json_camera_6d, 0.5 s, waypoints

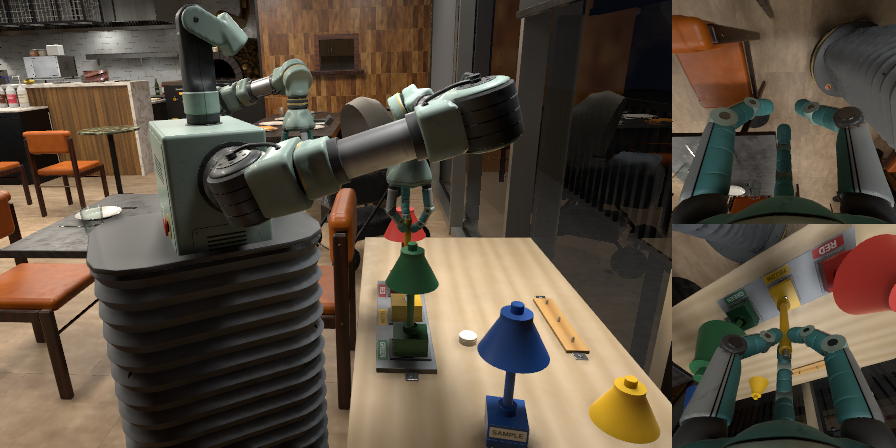R 150 2 999, 3 95 32, 87 -18 47, 8, tips 0 -11 146, 11 7 146, -11 7 146. L -104 -188 1410, 3 95 32, 40 28 -87, 29, tips 0 23 146, 20 -11 146, -19 -11 146. Base. Camera 559, -3 -95 -32
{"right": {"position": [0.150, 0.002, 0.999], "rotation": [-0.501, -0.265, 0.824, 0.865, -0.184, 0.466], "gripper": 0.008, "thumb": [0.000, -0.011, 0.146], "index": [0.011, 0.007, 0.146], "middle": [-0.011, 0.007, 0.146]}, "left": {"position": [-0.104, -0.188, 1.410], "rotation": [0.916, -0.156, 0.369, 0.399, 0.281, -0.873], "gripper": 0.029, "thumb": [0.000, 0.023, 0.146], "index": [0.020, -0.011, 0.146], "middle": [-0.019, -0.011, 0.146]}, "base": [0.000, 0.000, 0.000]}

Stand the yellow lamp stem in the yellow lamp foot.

{"right": {"position": [0.151, 0.014, 1.004], "rotation": [-0.531, -0.256, 0.808, 0.847, -0.192, 0.496], "gripper": 0.000, "thumb": [0.000, 0.000, 0.140], "index": [-0.004, -0.001, 0.137], "middle": [0.005, -0.001, 0.137]}, "left": {"position": [-0.104, -0.188, 1.410], "rotation": [0.916, -0.154, 0.369, 0.399, 0.281, -0.873], "gripper": 0.029, "thumb": [0.000, 0.023, 0.146], "index": [0.020, -0.011, 0.146], "middle": [-0.019, -0.011, 0.146]}, "base": [0.000, 0.000, 0.000]}
